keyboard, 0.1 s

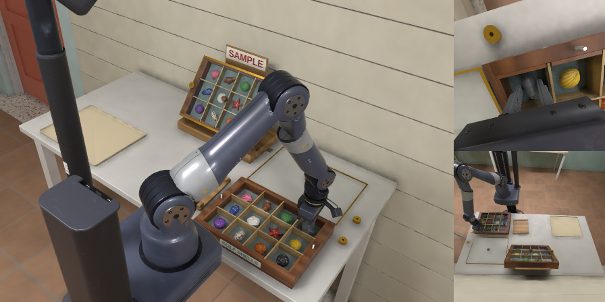R 293 1011 927, 0 100 0, -56 0 -83, 32. Base. Camera 1840, 2 61 79, 100 -3 0

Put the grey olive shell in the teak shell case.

> z5
